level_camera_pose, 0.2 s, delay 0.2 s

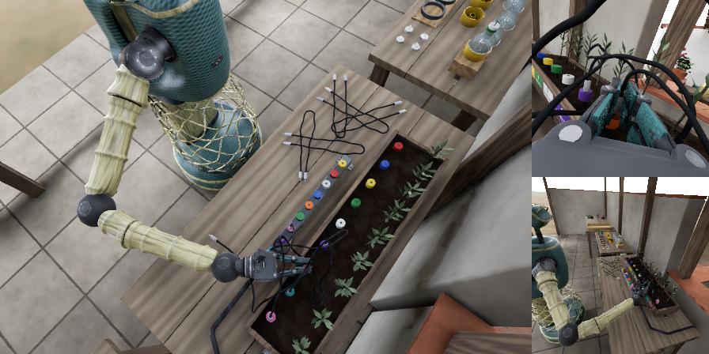R 62 965 147, 100 -1 1, 1 0 -100, 11. Camera 1100, -5 91 41, 100 5 0
R516741287600499501501500400011

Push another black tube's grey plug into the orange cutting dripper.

R516741287600500501501500400000
